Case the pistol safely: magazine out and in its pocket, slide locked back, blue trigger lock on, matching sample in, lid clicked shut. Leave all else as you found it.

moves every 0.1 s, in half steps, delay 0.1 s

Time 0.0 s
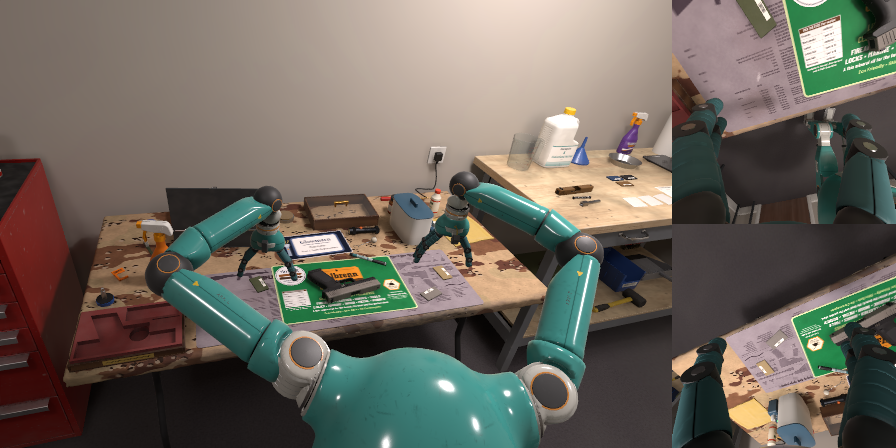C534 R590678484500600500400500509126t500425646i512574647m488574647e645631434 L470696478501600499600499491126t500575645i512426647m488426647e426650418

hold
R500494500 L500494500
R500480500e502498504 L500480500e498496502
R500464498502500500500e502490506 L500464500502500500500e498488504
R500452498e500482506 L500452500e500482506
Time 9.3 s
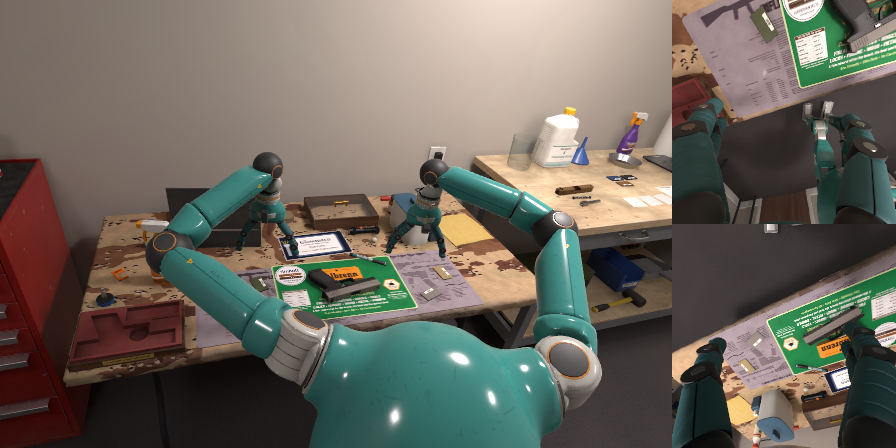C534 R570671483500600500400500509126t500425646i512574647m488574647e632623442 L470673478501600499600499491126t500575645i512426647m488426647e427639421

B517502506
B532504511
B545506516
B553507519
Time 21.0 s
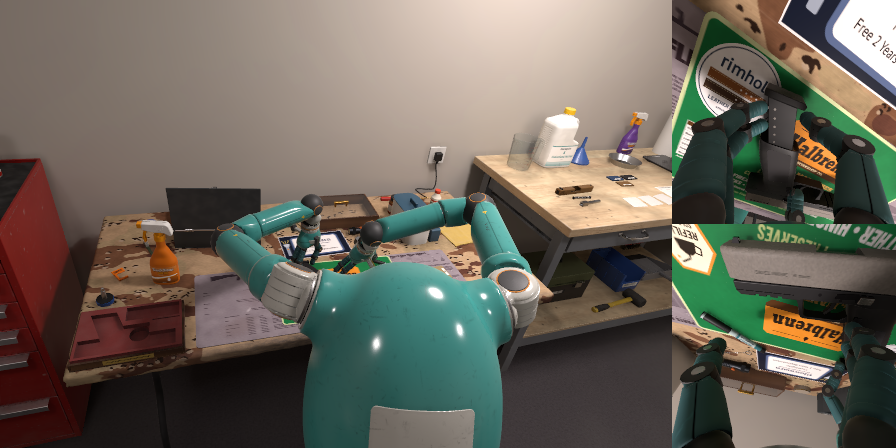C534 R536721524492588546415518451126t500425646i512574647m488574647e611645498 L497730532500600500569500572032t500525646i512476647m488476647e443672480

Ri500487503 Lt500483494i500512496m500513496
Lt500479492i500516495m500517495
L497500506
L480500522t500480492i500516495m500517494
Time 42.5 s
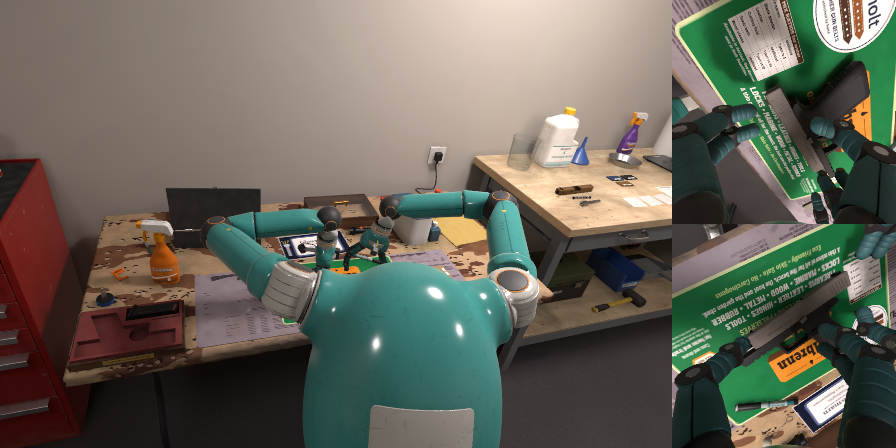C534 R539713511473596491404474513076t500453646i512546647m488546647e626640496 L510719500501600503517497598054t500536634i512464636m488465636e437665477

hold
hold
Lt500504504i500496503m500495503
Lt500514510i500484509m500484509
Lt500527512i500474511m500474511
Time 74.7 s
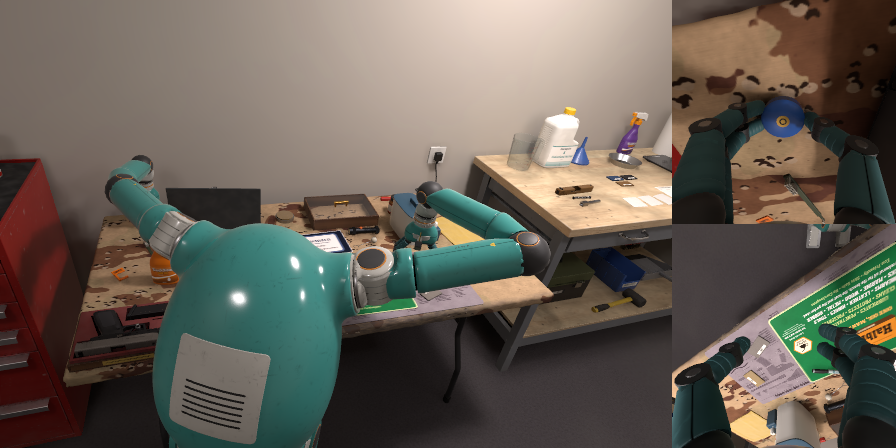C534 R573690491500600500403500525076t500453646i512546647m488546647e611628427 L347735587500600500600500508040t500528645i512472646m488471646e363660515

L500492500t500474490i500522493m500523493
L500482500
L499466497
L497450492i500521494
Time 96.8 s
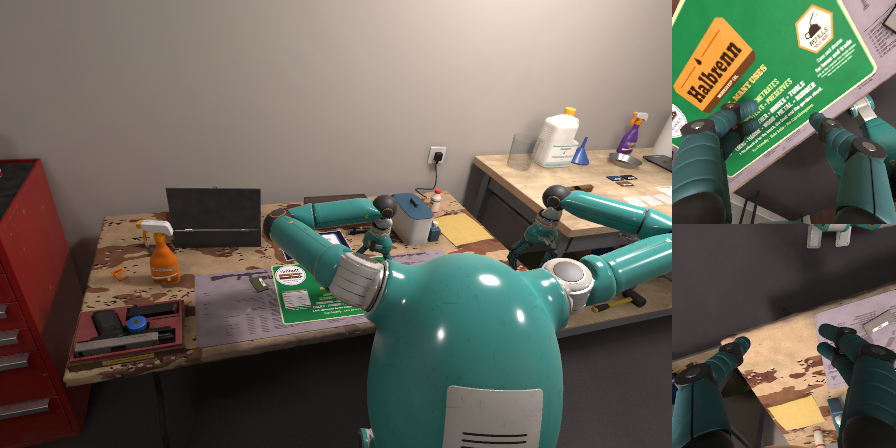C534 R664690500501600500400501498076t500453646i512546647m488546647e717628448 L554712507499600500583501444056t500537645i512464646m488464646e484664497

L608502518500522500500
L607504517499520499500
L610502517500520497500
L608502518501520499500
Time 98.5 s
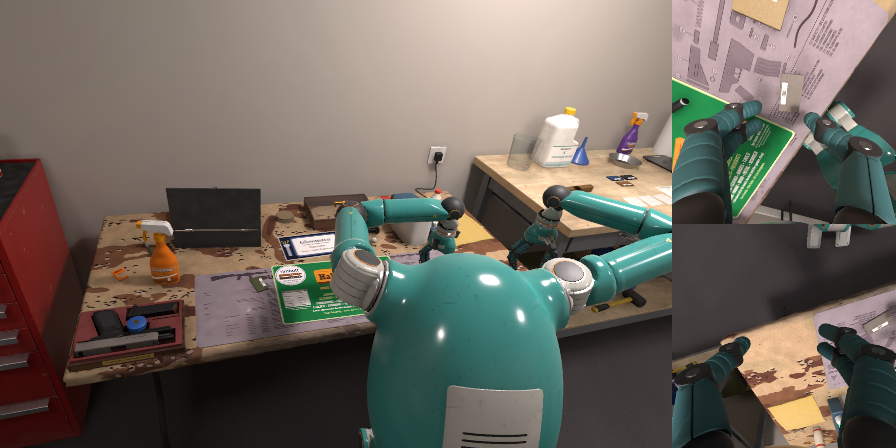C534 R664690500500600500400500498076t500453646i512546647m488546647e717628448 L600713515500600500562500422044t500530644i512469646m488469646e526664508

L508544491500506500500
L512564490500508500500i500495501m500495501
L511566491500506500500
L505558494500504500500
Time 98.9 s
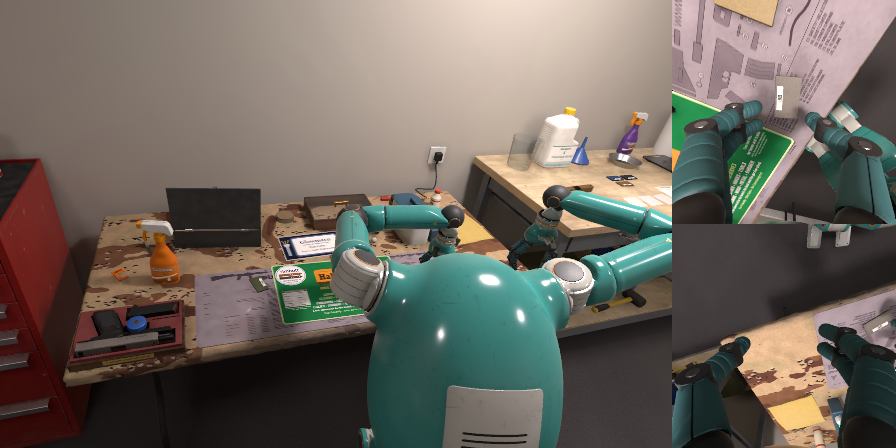C534 R664690500500600500400500498076t500453646i512546647m488546647e717628448 L602723513500600500559500419049t500533645i512467646m488467646e527670507

L501550499
L500540500
L500530500
L500518500
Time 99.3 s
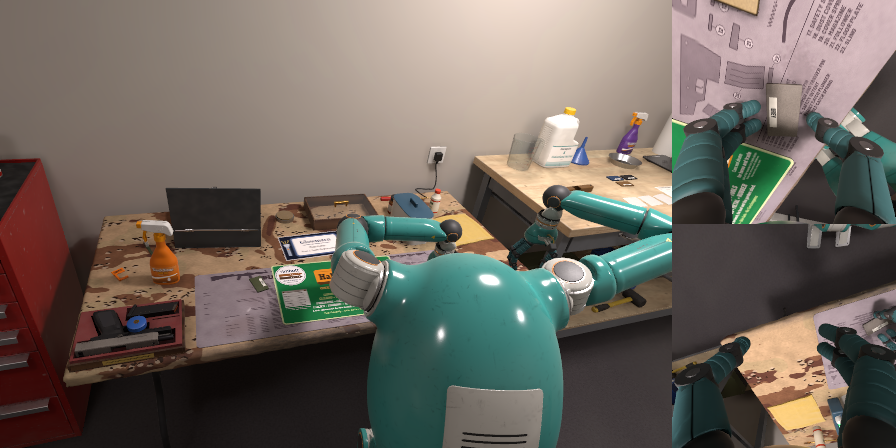C534 R664690500500600500400500498076t500453646i512546647m488546647e717628448 L602733512500600500558500419050t500534645i512467647m488467647e528674505

L499510499
hold
hold
L500506500t500492500i500509500m500508500
L500502500t500489500i500512500m500512500
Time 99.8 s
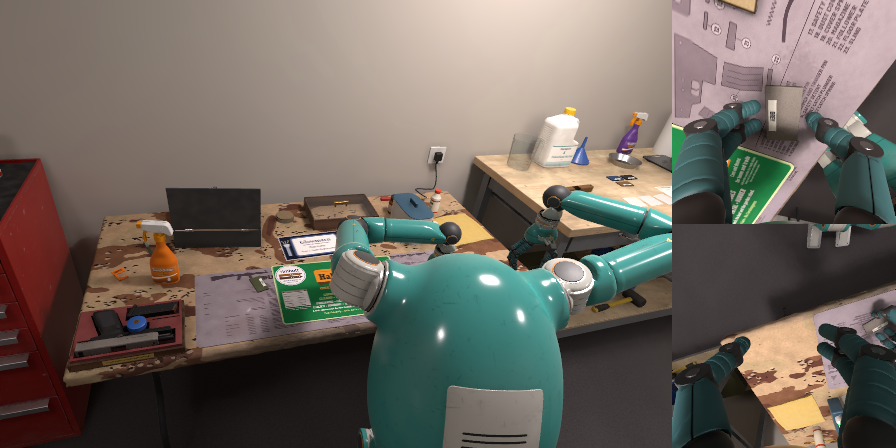C534 R664690500500600500400500498076t500453646i512546647m488546647e717628448 L602734512500600500558500419050t500534645i512467647m488467647e528674505

Lt500488500i500512500m500512500
Lt500496500i500503500m500504500
Lt500497499i500503499m500501499
hold
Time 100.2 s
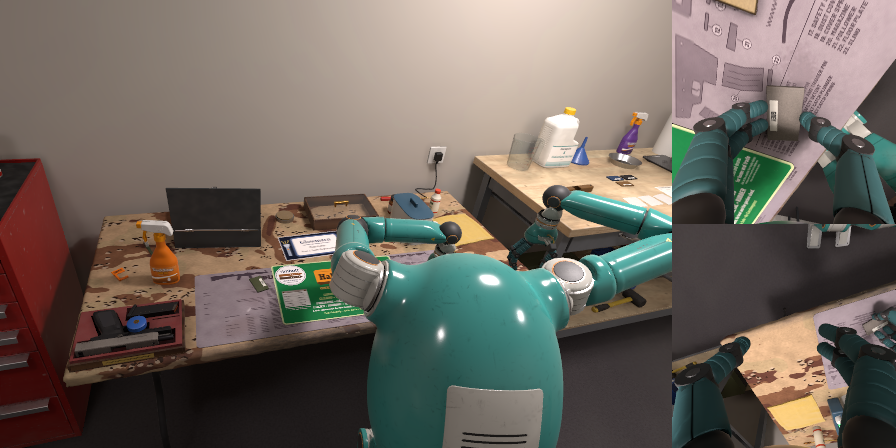C534 R664690500500600500400500498076t500453646i512546647m488546647e717628448 L603734512500600500558500419035t500526645i512474647m488474647e528674505

Lt500494498i500507498m500506498
L499502499m500506499
L499500499
L499496499
hold
L500496500
Lt500497500
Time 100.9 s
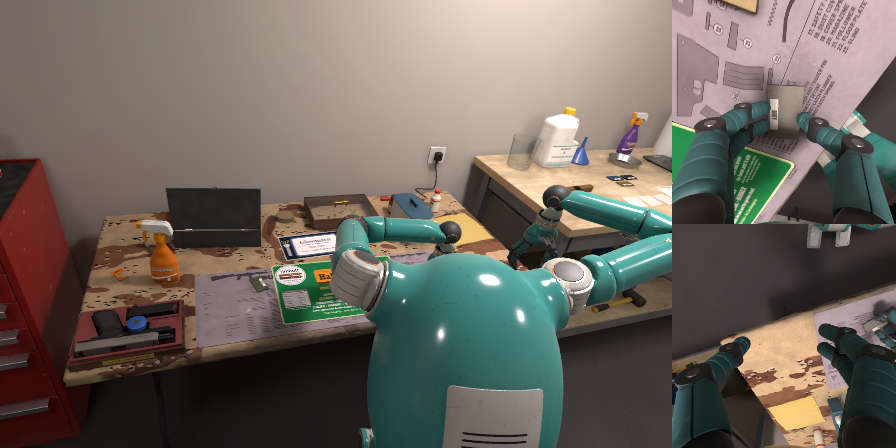C534 R664690500500600500400500498076t500453646i512546647m488546647e717628448 L602733512500600500558500419026t500521644i512479646m488478646e527674506

Lt500497500i500503500m500503500
Lt500497500i500504500m500503500
Lt500497499i500504499m500503499
Lt500496499i500505499m500504499
Lt500495498
Lt500494498i500506498m500505498
Lt500493498i500507498m500506498
L500498500t500492497
L500488500i500508498m500507498
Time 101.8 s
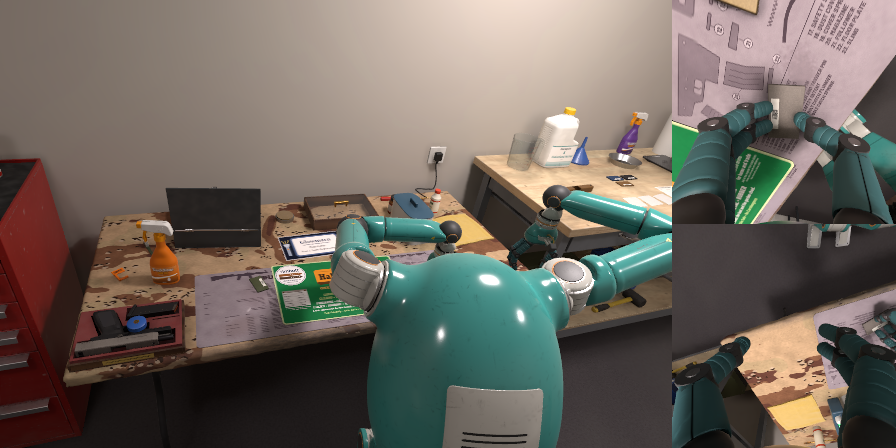C534 R664690500500600500400500498076t500453646i512546647m488546647e717628448 L602733512500600500558500419022t500519644i512480646m488480646e527674506

L500474500t500491496i500508497
L500452500t500490496i500509497m500508497
L500432500t500489496i500510497m500509497
L491420498500496500500t500488495
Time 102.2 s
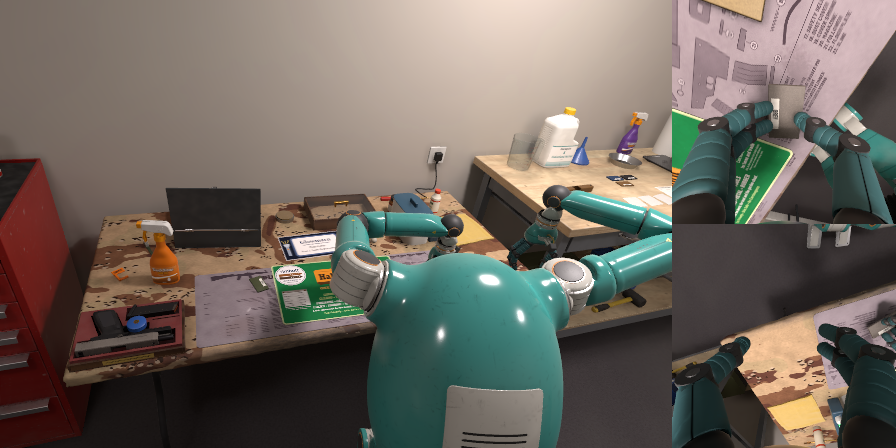C534 R664690500500600500400500498076t500453646i512546647m488546647e717628448 L602723512500600500558500419022t500520644i512480646m488480646e527669507

L477422495500490500500t500487495i500511496m500510497
L443450491500476500500t500486494m500510496
L412480487500464500500e414488496
L395496485500456500500t500484494i500513496m500512496e398482490
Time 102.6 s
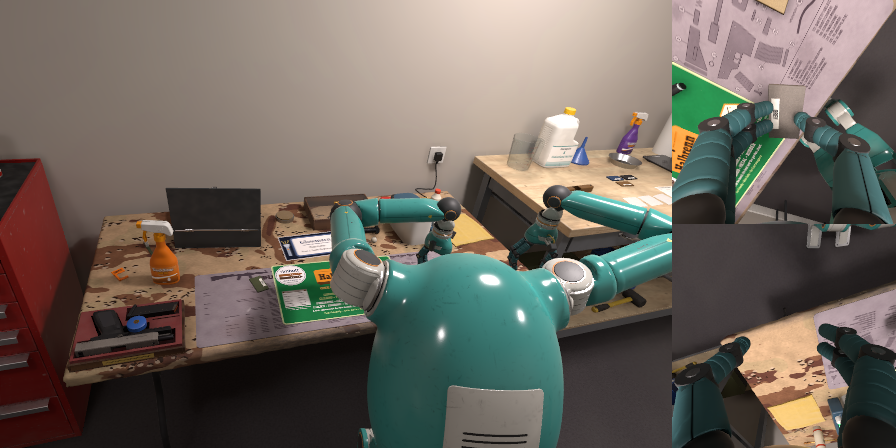C534 R664690500500600500400500498076t500453646i512546647m488546647e717628448 L591712511501600500571500430022t500520644i512480646m488480646e516663507

L393498483499454501500e395484482
L393498483499456501500t500483493i500514495m500513496e396494472
L393500483497456500500t500482492i500515494m500514495e395496463
L392502485500456500500
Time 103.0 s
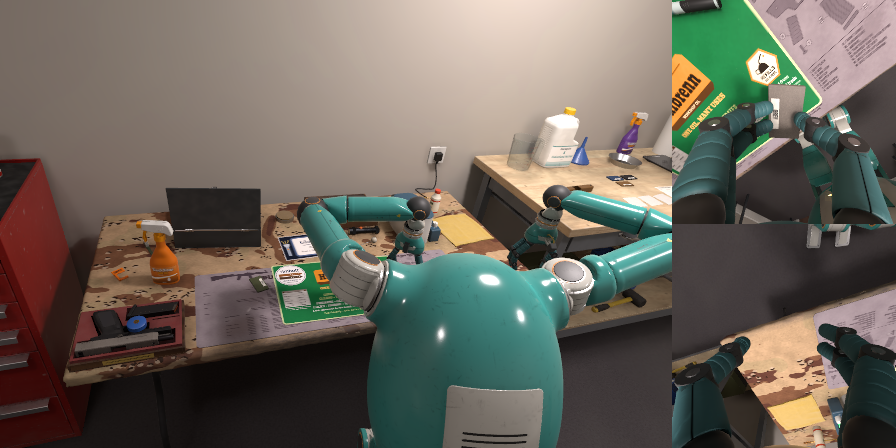C534 R664690500500600500400500498076t500453646i512546647m488546647e717628448 L570711507500600500589500454022t500519644i512480646m488480646e498661504

L392500487500458500500t500481491i500516494m500515494
L392498490499460501500t500480491
L392498493499460501500
L394500497500462500500
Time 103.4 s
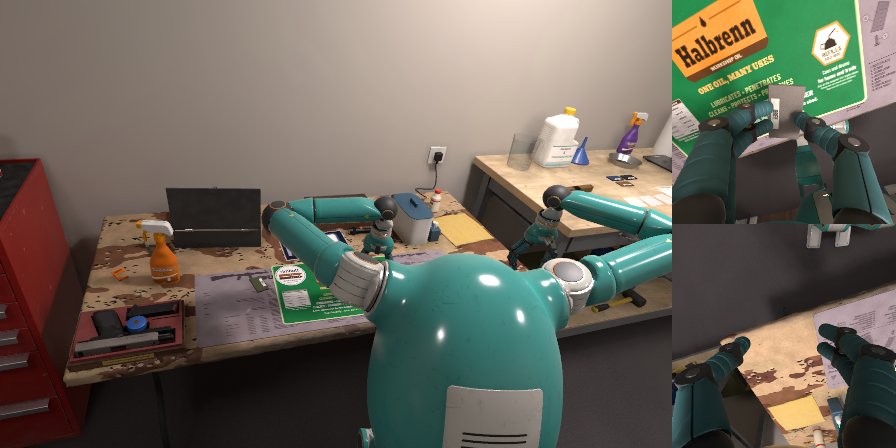C534 R664690500500600500400500498076t500453646i512546647m488546647e717629448 L546711505500600500599500484022t500519644i512480646m488480646e475659491

L391500497500462500500
L391498497499464501500
L392498499499464501500
L392500499499464501500
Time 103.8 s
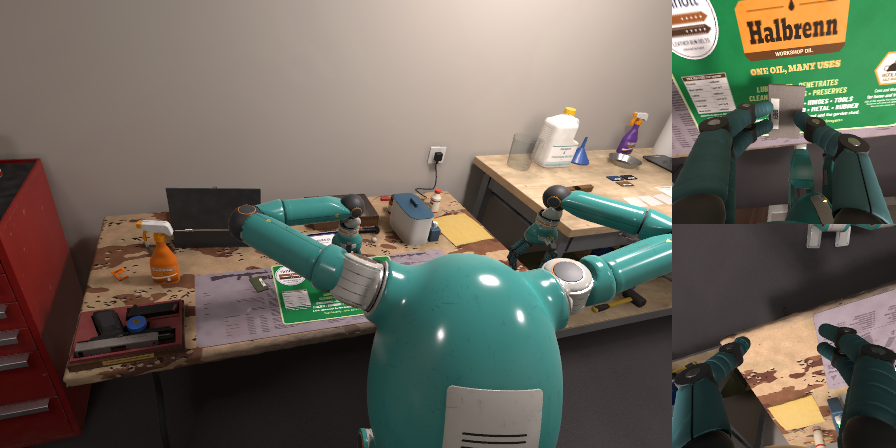C534 R664690500500600500400500498076t500453646i512546647m488546647e717629448 L519711504500600500599500517022t500519644i512480646m488480646e454650467

L391500497500464500500
L393498489500462500500
L397498479501462501500
L402498464501460501500
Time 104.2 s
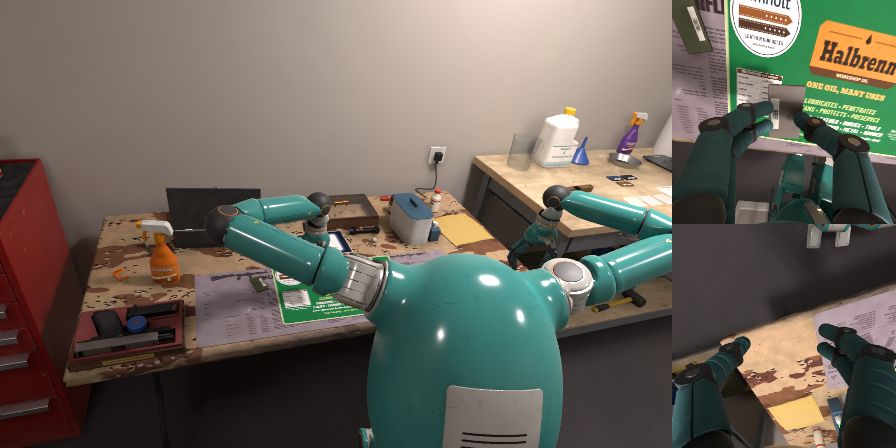C534 R664690500500600500400500498076t500453646i512546647m488546647e717629448 L496712502500600500590500544022t500519644i512480646m488480646e448637447

L406498452500460500500
L410498441500460500500
L411500437499460501500
L412500436499458501500
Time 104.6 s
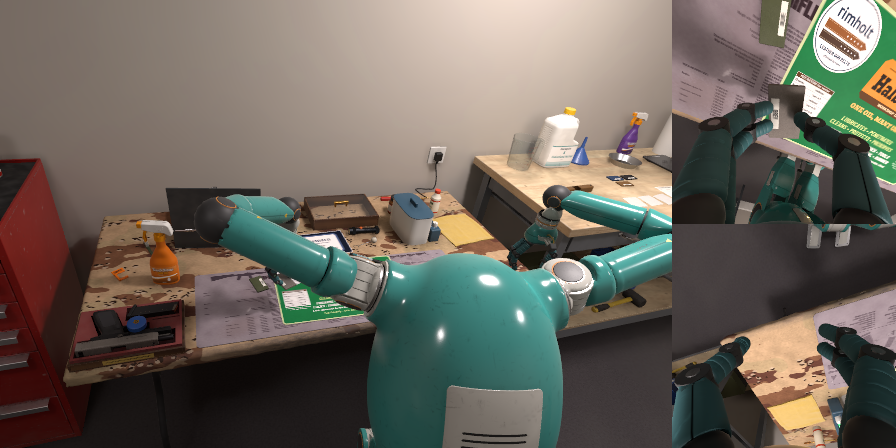C534 R664690500500600500400500498076t500453646i512546647m488546647e717629448 L478712492500600500575500566022t500519644i512480646m488480646e450624432

L414498437500458500500e528448434
L411498437500458500500e527460441
L410500439500458500500
L407500447500460500500
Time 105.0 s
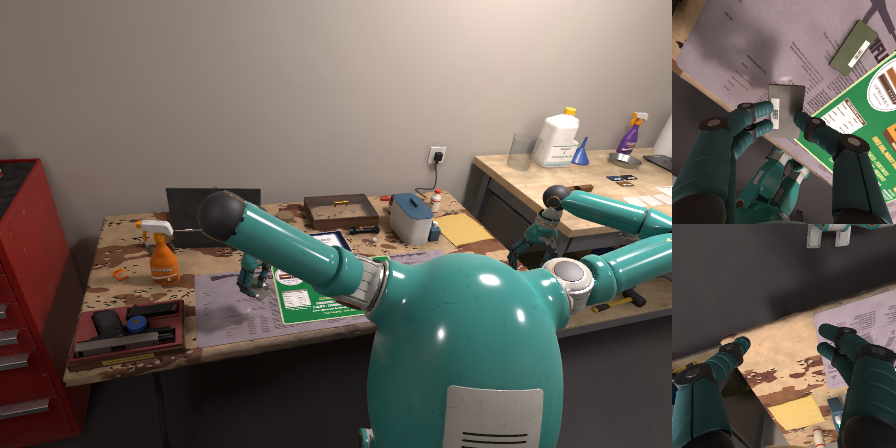C534 R664690500500600500400500498076t500453646i512546647m488546647e717628448 L456712476500600500546500589022t500519644i512480646m488480646e457610415

L403498457500460500500
L398498463499458501500
L397498467499458501500
L397500470500458500500e489516500
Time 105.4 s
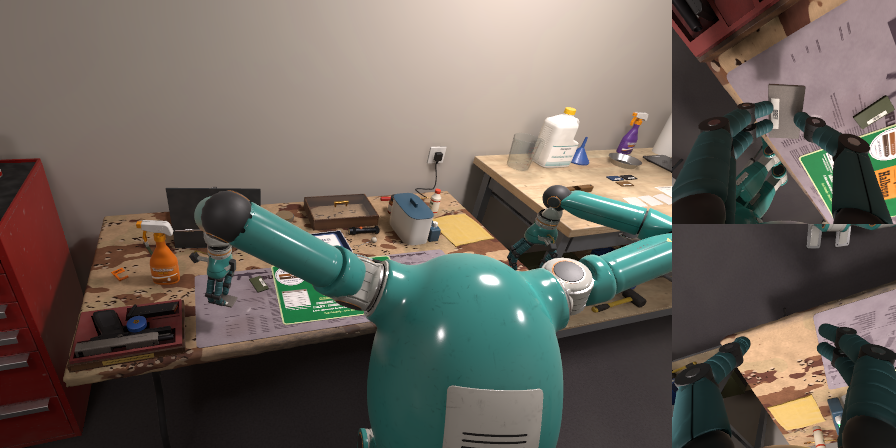C534 R664690500500600500400500498076t500453646i512546647m488546647e717628448 L434711468500600500516500599022t500519644i512480646m488480646e459609412

L397500473500458500500
L396500472500458500500
L398502472499458501500
L414518478499464501500
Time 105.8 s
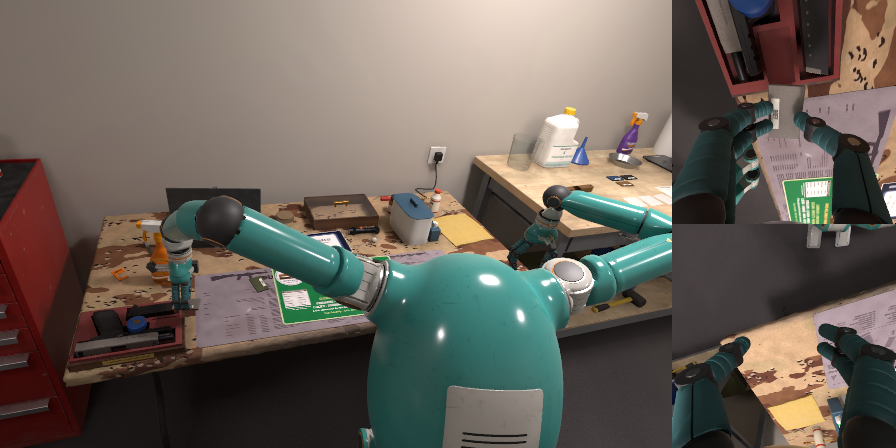C534 R664690500500600500400500498076t500453646i512546647m488546647e717628448 L411712462501600500484500599022t500519644i512480646m488480646e455614415

L434532483500474503500
L463524490500486503500
hold
hold
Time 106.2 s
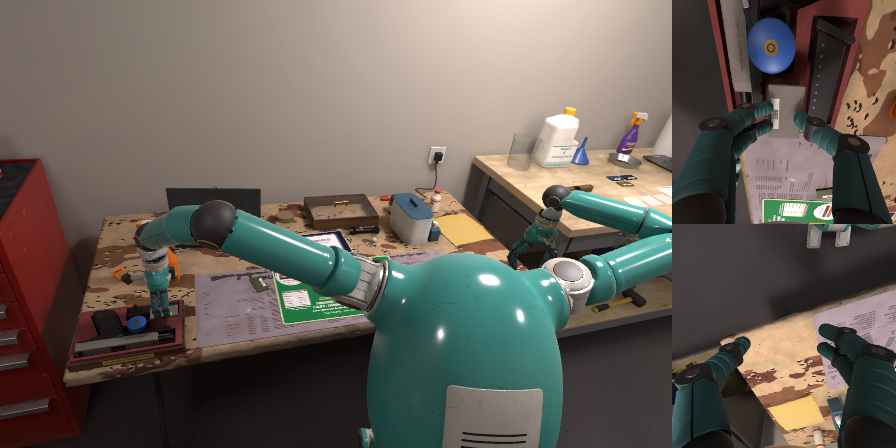C534 R664690500500600500400500498076t500453646i512546647m488546647e717628448 L402716460500600500472500596022t500519644i512480646m488480646e452619419

hold
L501516499500500500500
L501534496
L501536499
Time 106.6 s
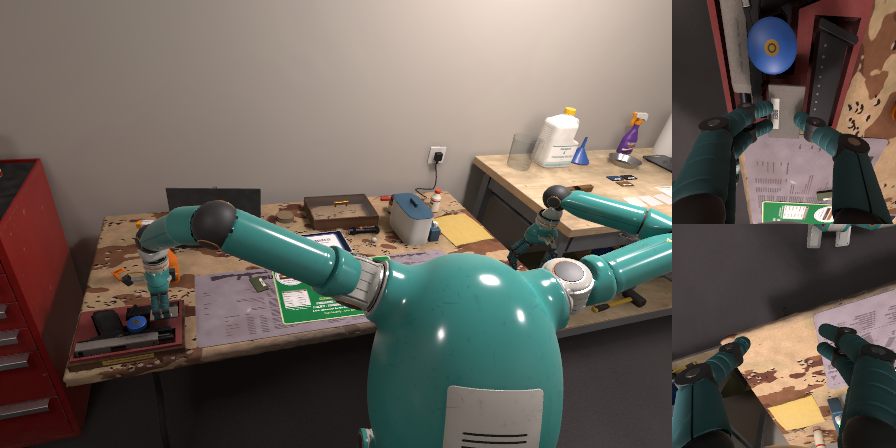C534 R664690500500600500400500498076t500453646i512546647m488546647e717628448 L402720459500600500472500596022t500519644i512480646m488480646e451620420

L501528501
L500518500
L500512500
L500510500
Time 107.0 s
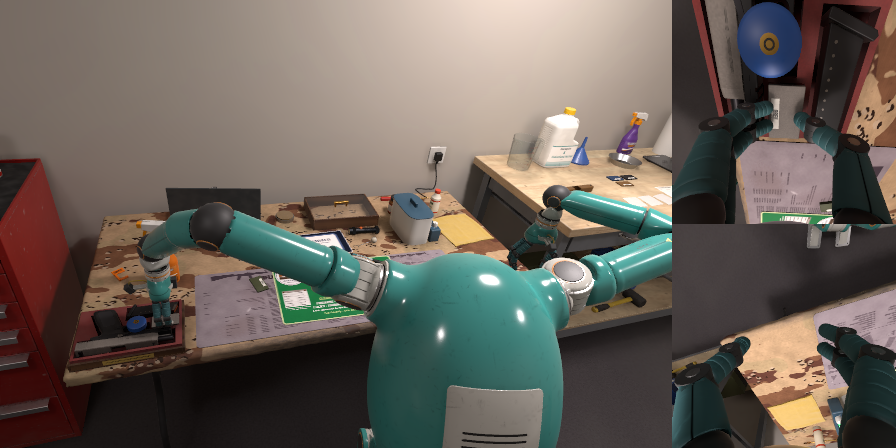C534 R664690500500600500400500498076t500453646i512546647m488546647e717628448 L402724459500600500472500596022t500520644i512480646m488480646e450621422

L500512497
L500510497
hold
hold
L500500497
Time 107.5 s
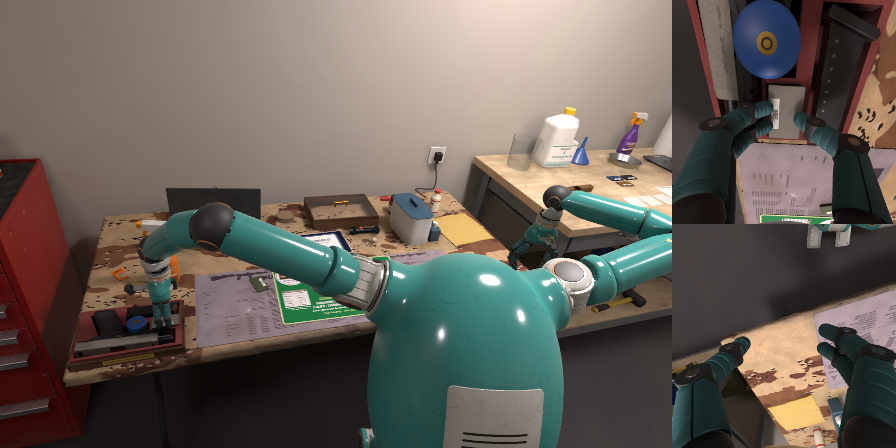C534 R664690500500600500400500498076t500453646i512546647m488546647e717628448 L402725460499600500472500596022t500519644i512481646m488480646e450622423

L501496496
L501496496500498500500
L501496496
L500498497
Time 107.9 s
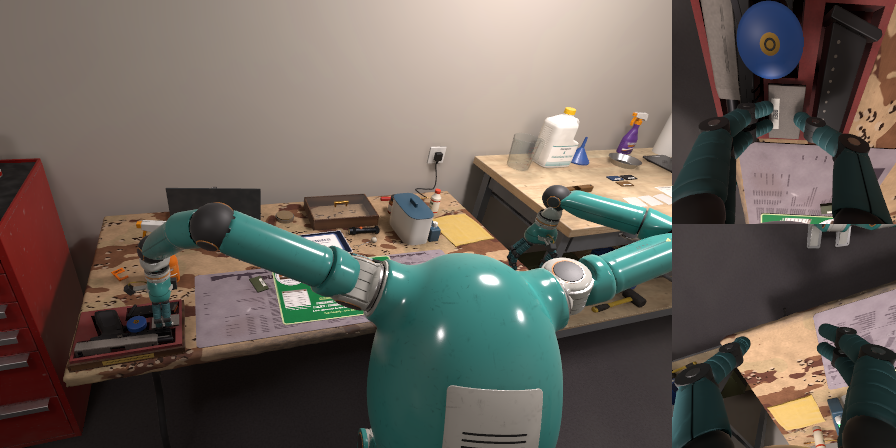C534 R664690500500600500400500498076t500453646i512546647m488546647e717628448 L402725459499600500471500596022t500519644i512481646m488480646e450621422

L500502497
L500508500
L500512500
hold
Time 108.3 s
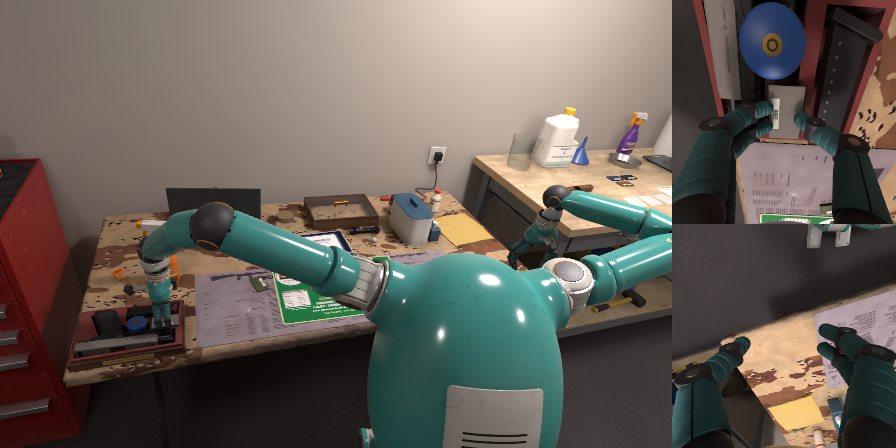C534 R664690500500600500400500498076t500453646i512546647m488546647e717628448 L402725459499600500471500596022t500520644i512481646m488480646e450622423

hold
L501506496
hold
L501506496501500499500
L501504496t500485494i500511496m500511496
L501500496t500496499i500503499m500503499
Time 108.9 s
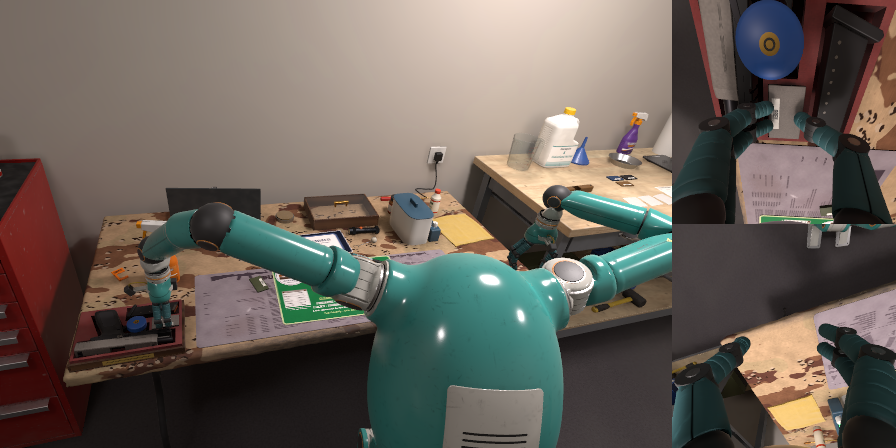C534 R664690500500600500400500498076t500453646i512546647m488546647e717628448 L402726459499600500471500596022t500520644i512481646m488481646e450622423

L501486496t500503501i500497501m500497501
L501468496t500504501i500496501m500496501e506490481
L500440500t500505501i500495501m500495501e512480473
L501428501t500503500i500497500m500498500e514474473
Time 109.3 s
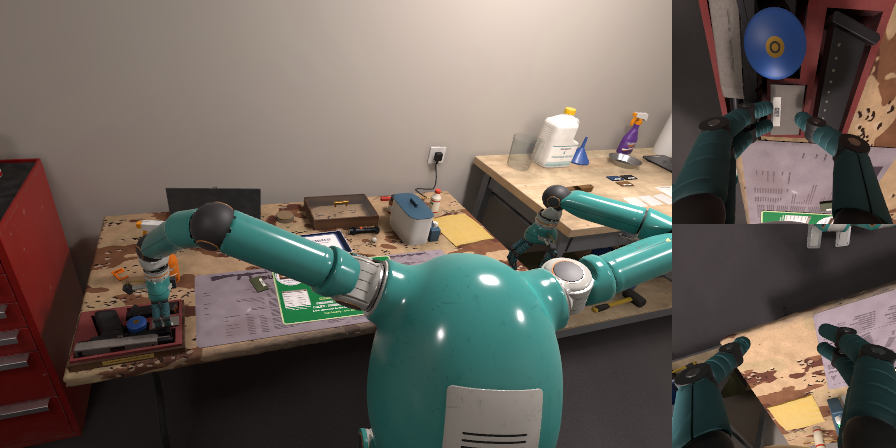C534 R664690500500600500400500498076t500453646i512546647m488546647e717629448 L402721458500600500471500596027t500522645i512479647m488478646e452619419

L500450500t500501500i500499500
hold
hold
hold
